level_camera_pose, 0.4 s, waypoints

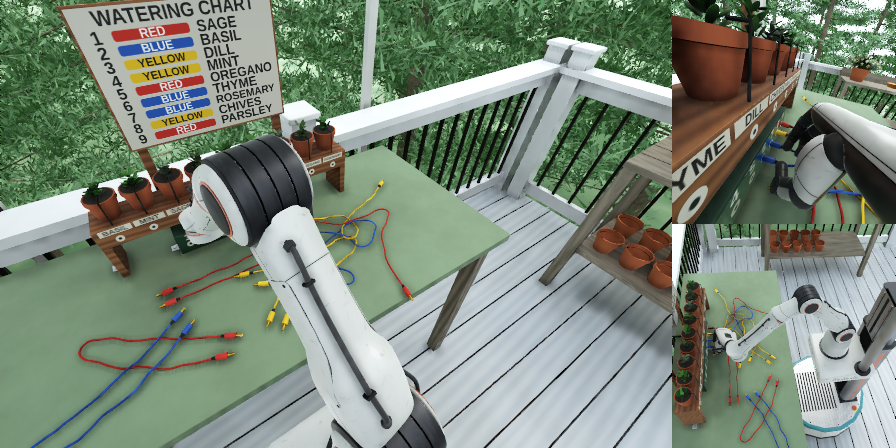R -222 674 715, -10 88 47, 82 -19 53, 10, tips 25 44 155, 25 89 157, 9 63 102, -14 59 92, -30 55 83. Base. Head -33 44. Camera 721, 0 69 72, 100 0 0
R445668429490588547582481553010t500500500i500500500m500500500r500500500l500500500 B500500500 E500500

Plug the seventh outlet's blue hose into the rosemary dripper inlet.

R448661414478589539582495558010m500499503r500499502l501501502 B499500500
